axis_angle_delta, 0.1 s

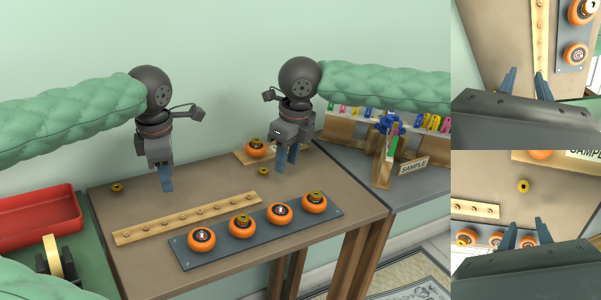R 708 126 75, -1 0 -100, 69 -72 -1, 38. L 641 391 86, 1 -15 -99, -100 -7 0, 38. Camera -79 365 667, 81 -10 -57, -9 -99 6

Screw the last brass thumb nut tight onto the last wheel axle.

right position: 2.5 1.7 -1.1; rotation: -0.01 -0.02 1.00 22.8
left position: 2.5 4.6 -0.6; rotation: -0.07 -0.03 1.00 30.2
